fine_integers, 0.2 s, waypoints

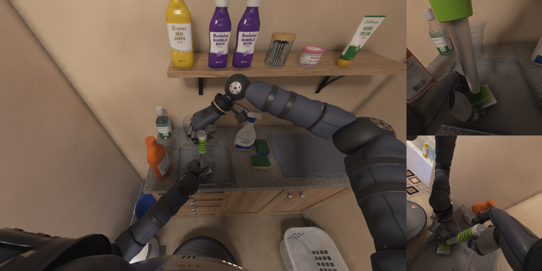R 459 63 1138, 1 1 -100, -33 95 0, 24, tips 15 28 124, 24 66 125, 7 67 125, -10 40 61, -21 40 55. L 457 68 898, 27 -37 -89, -81 -58 0, 49, tips 15 -14 124, 20 -78 125, 4 -78 126, -12 -77 122, -28 -89 109. Base. Head 8 47. Camera 129 12 1525, 67 10 -74, 14 -99 0
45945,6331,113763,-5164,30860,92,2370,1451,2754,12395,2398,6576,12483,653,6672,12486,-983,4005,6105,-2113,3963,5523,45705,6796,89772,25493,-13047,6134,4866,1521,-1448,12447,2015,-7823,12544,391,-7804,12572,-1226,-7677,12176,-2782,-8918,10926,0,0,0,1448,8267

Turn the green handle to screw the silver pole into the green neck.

45865,6315,113751,956,31264,188,898,1797,5744,11240,2160,5123,12003,590,5170,11893,-988,4020,5886,-2029,4066,5386,45698,6768,89722,25507,-13042,6123,3368,1521,-5048,11447,2115,-5723,12144,470,-6488,12244,-1236,-7424,12157,-2780,-8907,10936,-4,0,-2,1447,8267
